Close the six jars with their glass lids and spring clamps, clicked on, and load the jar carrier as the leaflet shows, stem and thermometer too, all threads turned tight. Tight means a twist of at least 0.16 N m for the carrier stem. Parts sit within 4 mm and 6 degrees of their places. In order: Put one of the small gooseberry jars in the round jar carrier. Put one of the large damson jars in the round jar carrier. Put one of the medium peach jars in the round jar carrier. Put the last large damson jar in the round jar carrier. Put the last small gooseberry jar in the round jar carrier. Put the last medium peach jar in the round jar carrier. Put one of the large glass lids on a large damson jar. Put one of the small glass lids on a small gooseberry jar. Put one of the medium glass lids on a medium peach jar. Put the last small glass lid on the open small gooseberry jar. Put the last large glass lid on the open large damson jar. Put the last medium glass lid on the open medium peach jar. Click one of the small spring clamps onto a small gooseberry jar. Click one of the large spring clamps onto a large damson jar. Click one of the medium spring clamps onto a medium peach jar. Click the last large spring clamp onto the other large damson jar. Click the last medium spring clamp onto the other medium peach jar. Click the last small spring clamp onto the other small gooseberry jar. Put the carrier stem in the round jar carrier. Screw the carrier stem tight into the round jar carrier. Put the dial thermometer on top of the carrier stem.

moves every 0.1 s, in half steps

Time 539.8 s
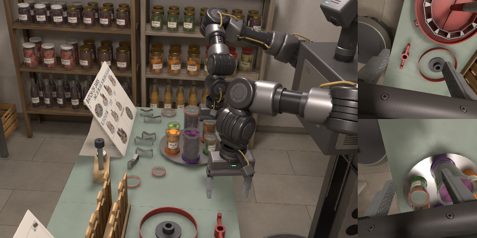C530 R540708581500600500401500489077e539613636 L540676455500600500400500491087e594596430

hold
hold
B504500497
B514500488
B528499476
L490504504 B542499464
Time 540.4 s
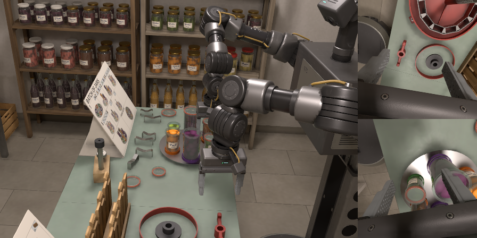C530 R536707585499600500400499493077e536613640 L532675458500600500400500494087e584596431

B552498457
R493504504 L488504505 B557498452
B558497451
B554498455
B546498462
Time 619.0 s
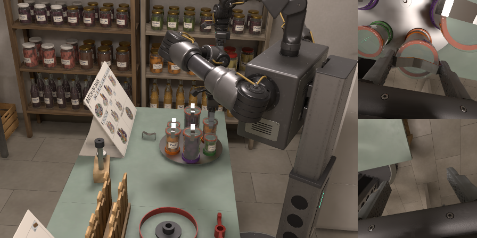C530 R555675715501600500502500600092e615594713 L543719628500600500502500600072e501623593

hold
L500500497500500500510
hold
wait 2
L500496500
L498476501
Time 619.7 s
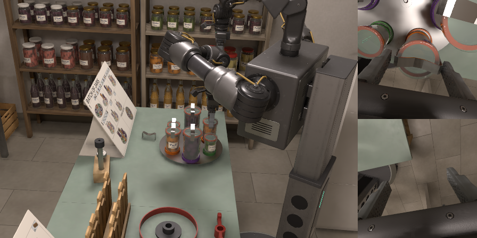C530 R555675715501600500502500600092e615594713 L543719627500600500502500600082e501623593

L493450501500496500500
L474430501500486500500e488444474
L453428501500472500500e477444461
L418444503500452500500e462460450
L388468505502434499500e450482442
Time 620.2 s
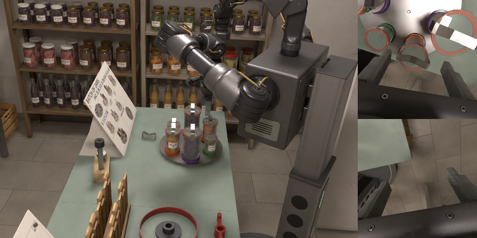C530 R555675715500600500502500600092e615594713 L534704628500600500484500599082e497612586

L369498507502422499500e453490446
L363522507500420500500e458512457
L363536507500420500500e460532466
L366544507500420500500e462548472
L369550507500422500500e472554482
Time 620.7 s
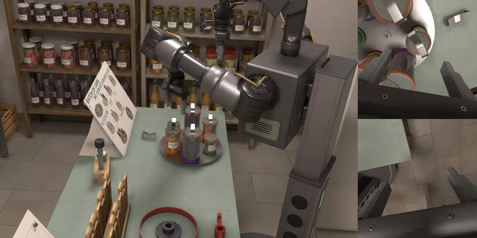C530 R555675715500600500502500600092e615594713 L501709630501600500425500566082e486616575

L375558505500426500500e478560490
L396574505501438502500e486566499
L422588504501454502500e492574507
L450586503500470503500e500576513
L470572502500480503500
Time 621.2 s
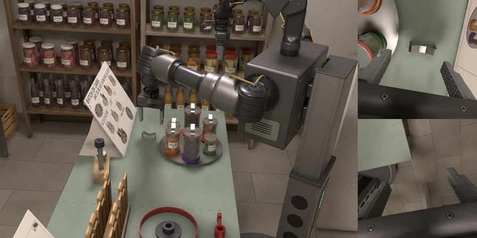C530 R555675715501600500502500600092e615594713 L477727631501600500403501523082e482633575

L486546502
L494522502501496502500
L498506501
hold
hold
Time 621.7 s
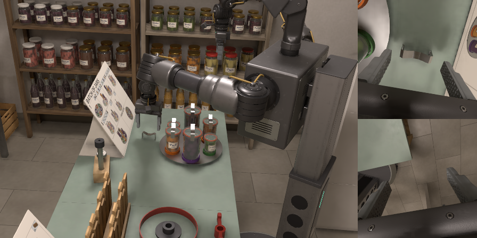C530 R555675715501600500502500600092e615594713 L475733631500600500402500518082e483638576

hold
L502518506500500500497
L504534510
L504548510
L501550507
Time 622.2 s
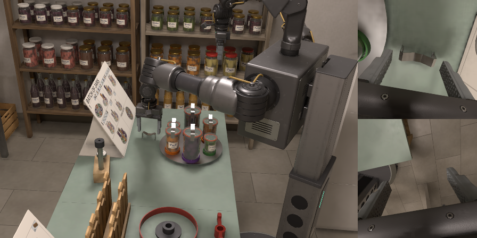C530 R555675715501600500502500600092e615594713 L475740633500600500402500518079e485642578

L500544503
L501530502
L500514500
hold
hold
L499500498500500500460
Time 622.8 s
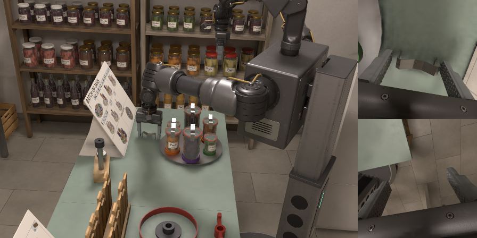C530 R555675715501600500502500600092e615594713 L475745633500600500402500518079e486647579

L499500498500500500460
L500500500500500500460
L502500499500500500460
L502496499500500500490
L506474498500502500490
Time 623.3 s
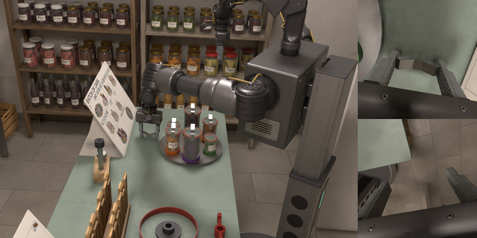C530 R555675715501600500502500600092e615594713 L476745633500600500402500518062e486647579

L512446495500506500490
L522412489500514500500
L537388484500522500500e479406470
L556376476499534498500e485398471
L578382467499546498500e490402467
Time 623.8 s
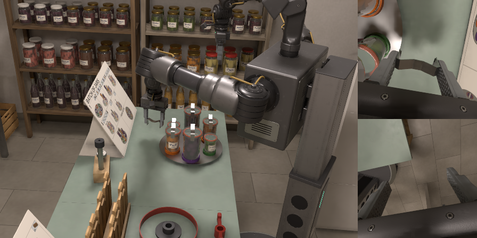C530 R555676715501600500502500600092e615595713 L483724630499600501406499533062e482630573

L598400460499558498500
L614424452499568498500
L625444445497576500500
R500500500 L632458442497580500500e517450504
L636476440499582498500e524466519
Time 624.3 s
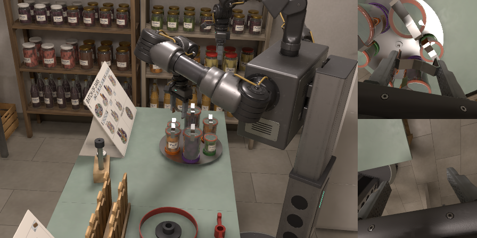C530 R555675715501600500502500600092e615594713 L510705618499600501440499580062e483613569

L638494442499582498500e530482535
L629526447499578498500e536508554
L614550452496570498500e543528568
L585566464497550497500
L551564480499530498500
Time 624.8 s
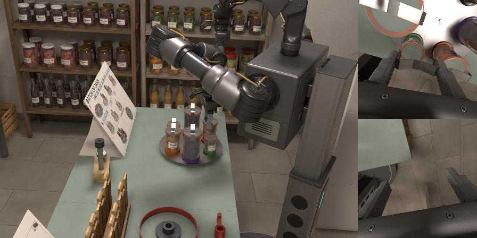C530 R555676715501600500502500600092e615594713 L540712606500600500496500600062e491616582

L522544492
L507522496
hold
hold
L502498499500502500500
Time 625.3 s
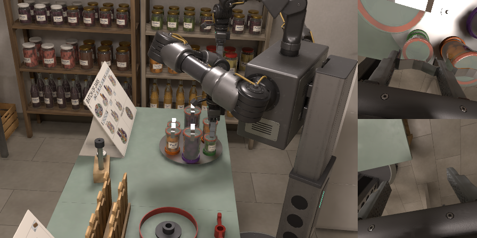C530 R555675715501600500502500600092e615594713 L543718605500600500502500600062e492621585

hold
hold
L500514500
L500528500
L500534500
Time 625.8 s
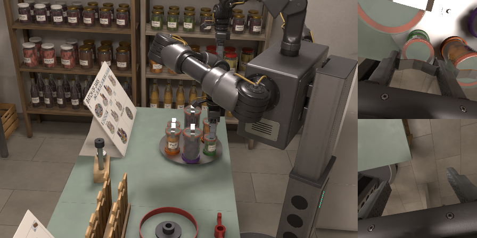C530 R555676715501600500502500600092e615594713 L543720605500600500503500600062e492624585

L498530501
L500526500
L499524498
L499524498
L500522500
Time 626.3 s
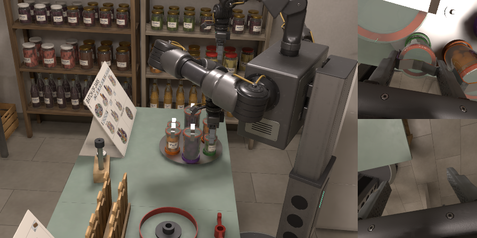C530 R555675715501600500502500600092e615594713 L543727605500600500503500600062e492629586

L499520498
hold
hold
hold
hold
L499512498
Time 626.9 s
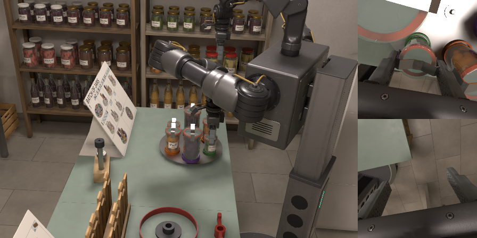C530 R555676715500600500502500600092e615594713 L543727605500600500503500600062e492630586

L499504498
L500496500
L500490500
hold
hold
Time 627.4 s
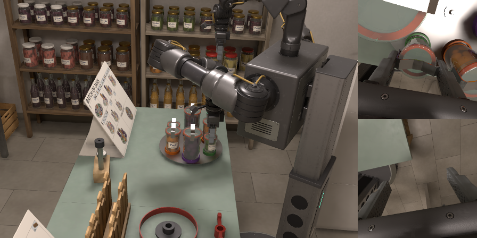C530 R555675715501600500502500600092e615594713 L543726605500600500503500600062e492629586

hold
hold
L499504498
L500508497
L500506497
L502502499
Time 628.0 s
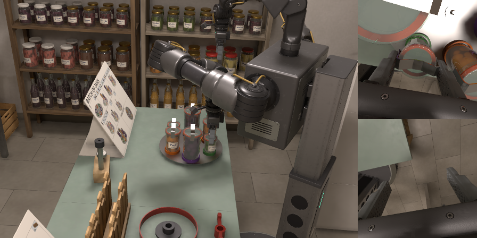C530 R555675715501600500502500600092e615594713 L542727605500600500503500600062e492630586

hold
hold
L500502500500500500510
hold
hold
hold
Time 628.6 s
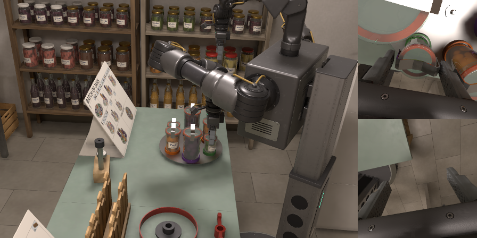C530 R555676715501600500502500600092e615594713 L543727605500600500503500600072e492630586

L499486498
L499462498
L495436497
L486418493e489420469
L464418483e475420447
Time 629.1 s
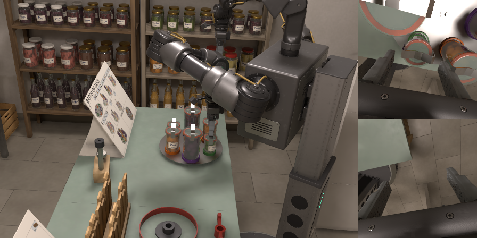C530 R555676715501600500502500600092e615594713 L540713604500600500503500600072e491620583

L433432471e452436417
L404452459e436458392
L383470450499498498500e431478374
L372482447e435490366
L368488445500498500500
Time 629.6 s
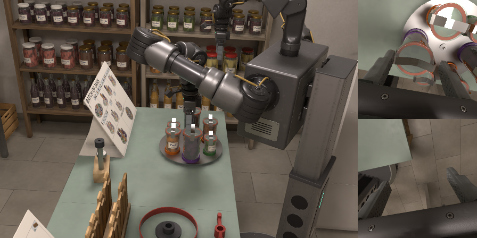C530 R555675715501600500502500600092e615594713 L514704593501600500502500600072e477610556

L371490445
L374492445
L371490445
L369490447498498501500e488500397
L368490445e495498412
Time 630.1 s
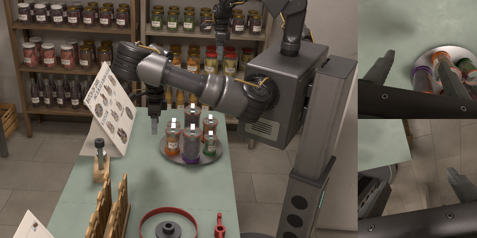C530 R555676715501600500502500600092e615594713 L482701579501600500501500600072e469611526

L371490445e500500426
L371490445501498502500e502504438
L370492448e502504453
L370490448
L373490448
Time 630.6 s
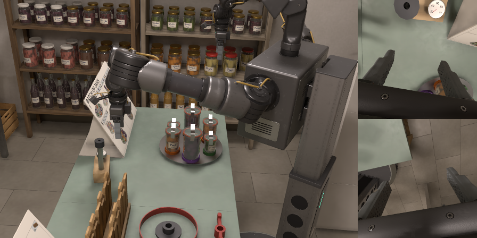C530 R555675715501600500502500600092e615594713 L449699565501600501500499600072e469612511

L390492455
L410494464
L441496477498498501500
L468496491
L489498499
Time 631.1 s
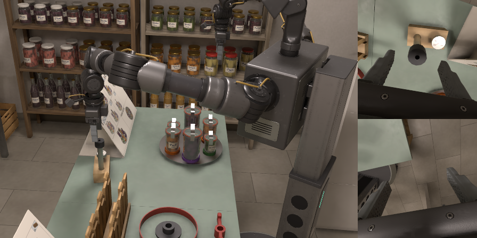C530 R555676715501600500502500600092e615594713 L433698559501600500499500600072e469613512

hold
L500500500
hold
hold
L507516502500514503484
L513532502500526503500
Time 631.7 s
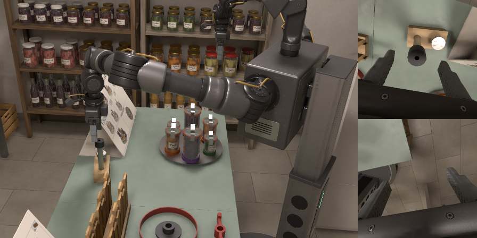C530 R555676715501600500502500600092e615594713 L433699559500600500502500600072e469613512

L511546501500524500500
L504548499500514500500
L500542500
L500530500e497510503
L501516502
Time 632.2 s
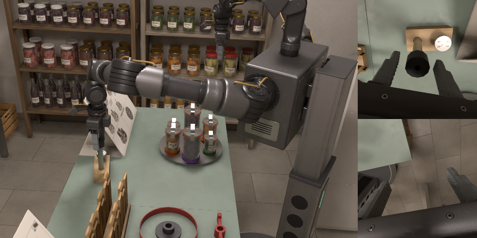C530 R555676715501600500502500600092e615594713 L434709559500600500514500599056e468618512

hold
hold
hold
hold
L499500498500500500460
L500500500500500500460
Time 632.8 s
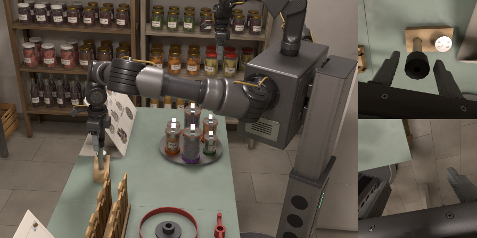C530 R555676715501600500502500600092e615594713 L434710559500600500514500599055e468618512

L500500500500500500460
L500500500500500500460
L500500500500500500466
hold
L500488500
L500466500
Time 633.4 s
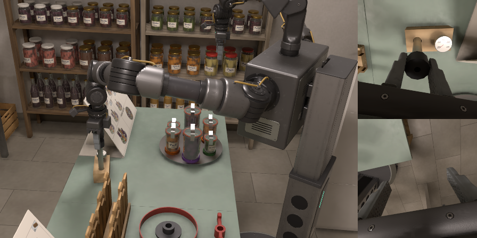C530 R555676715501600500502500600092e615594713 L434710559500600500513500599034e468618512

L501446502
L503434500
L514430507500494500500
L528428518500488500500
L554436535500476500500e517450507
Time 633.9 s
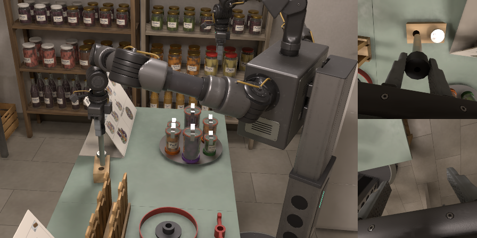C530 R555676715501600500502500600092e615594713 L437694560499600500510500600034e470609511

L584446554500462500500e517448517
L605452570500452500500e521446530
L616454577500446497500e520450538
L620454578500446497500e521452548
L620456578502444499500e527446559
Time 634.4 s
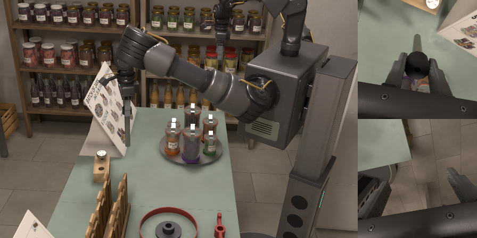C530 R555675715501600500502500600092e615594713 L461682577499600500470500595034e475597519

L622458577502444499500e529450565
L620456578500444497500e529458570
L620458578500446497500e528468579
L623464581502444499500e532474586
L622478580502444499500e533482590
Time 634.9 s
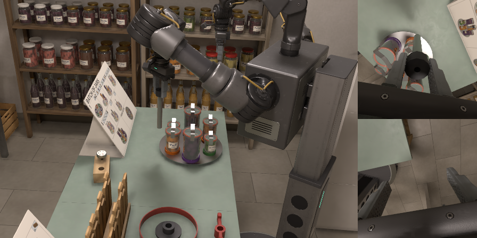C530 R555676715501600500502500600092e615594713 L491672596499600500429499571034e482586537

L620494578500444497500e535492599
L608522570500450497500
L593556562502458499500
L572586549502466499500
L557612538502472499500
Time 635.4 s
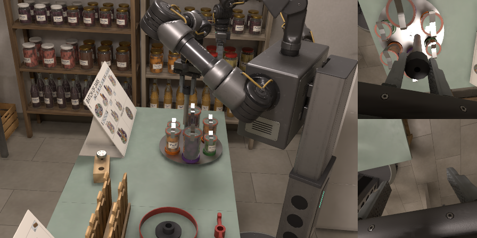C530 R555676715501600500502500600092e615594713 L517680613499600500407499537034e489591561

L542614527500480500500e500578574
L526598515500490500500e500566552
L511566506500496500500e496548530
L504534502502498499500e496524511
L500512500e497508503
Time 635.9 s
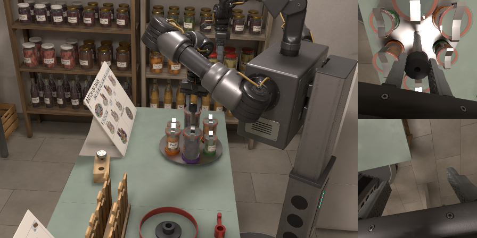C530 R555676715501600500502500600092e615594713 L523701617500600500404500528034e488605573

hold
hold
hold
L500508497
L499518496
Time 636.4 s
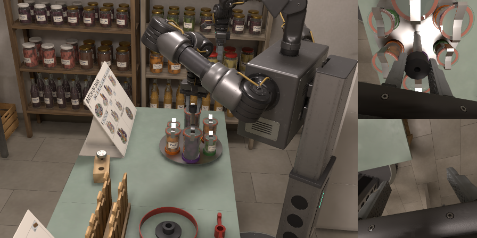C530 R555676715501600500502500600092e615594713 L523702617500600500404500528034e488606573

L500522497
L502518499
L502512499
hold
hold
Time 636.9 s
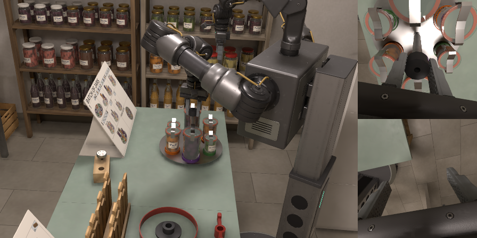C530 R555676715501600500502500600092e615594713 L522705617500600501404500528034e487609574

hold
L500502497498530501500
L500502497498564501500
L500502497498594501500e508488503
L500504497498610501500
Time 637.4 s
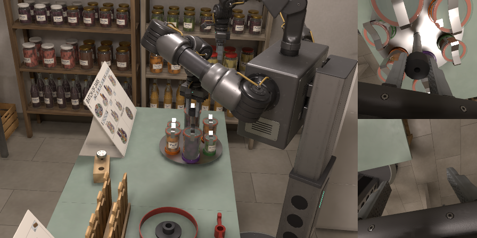C530 R555676715501600500502500600092e615594713 L522705617500600501420500560033e488608574

L502504496498620501500
L502504496498622501500e512482505
L502504496498622501500
L502504496498620501500
L502504496500622500500e511486504
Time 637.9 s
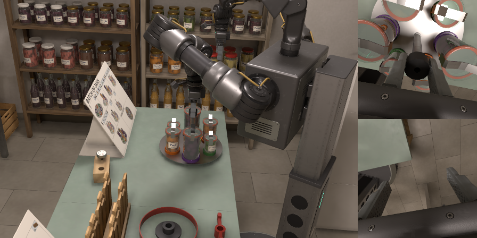C530 R555676715501600500502500600092e615594713 L522705617500600500511500599033e490604575

L503504495500622500500
L503504495500622500500
L502504493500624500500e511484504
L500504494500624500500
L500504494498622501500
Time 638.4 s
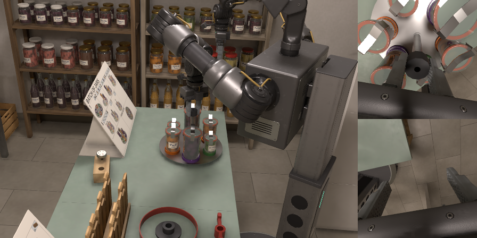C530 R555676715501600500502500600092e615594713 L523705617500600501592500540033e493600575

L500504494498622501500
L500504494498622501500e514484504
L500502494498622501500
L500502494498622501500
L500502494498622501500e517484507
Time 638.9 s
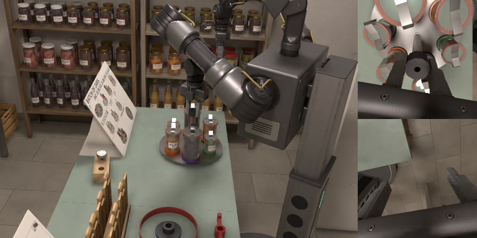C530 R555676715501600500502500600092e615595713 L523705617500600500581500441033e496596576

L500502494498622501500
L500502494500622503500
L500502494500622503500e518484508
L499502496500622503500
L499502496500620503500e521484509
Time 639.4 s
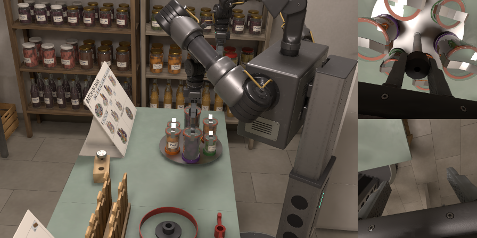C530 R555676715501600500502500600092e615594713 L523705617500600500490500401033e499592577

L499502496501606502500
L499502496501586502500
L499502496501552502500
hold
hold
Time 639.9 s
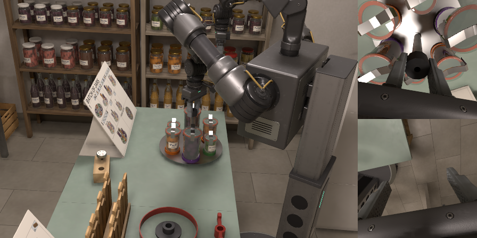C530 R555676715501600500502500600092e615594713 L523706617500600500435500424033e502591578

L499502496500502500500
hold
hold
hold
L499504496501500502512
hold
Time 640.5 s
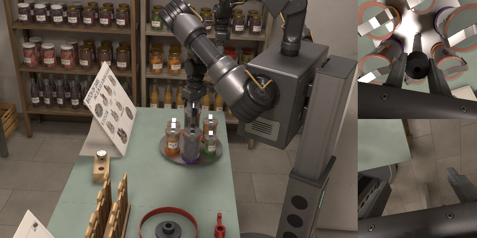C530 R555676715501600500502500600092e615594713 L523706617500600500434500424035e502591578

L500502497500500500500
hold
L500500500500484500500
L500500500500454500500e500500500
L500500500500422500500
